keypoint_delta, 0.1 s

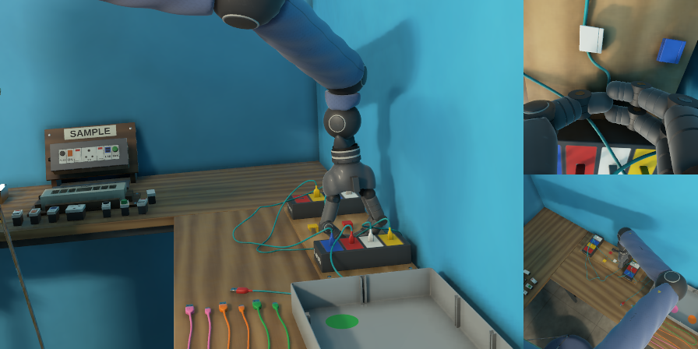R 167 517 1421, 7 100 -4, 98 -6 20, 0, tips 0 -9 160, 15 4 161, -15 4 160. Base. Camera 537, -2 24 97, 100 6 0

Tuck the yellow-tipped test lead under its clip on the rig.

R504500499506500503506499503t500504497i500496498m500497498
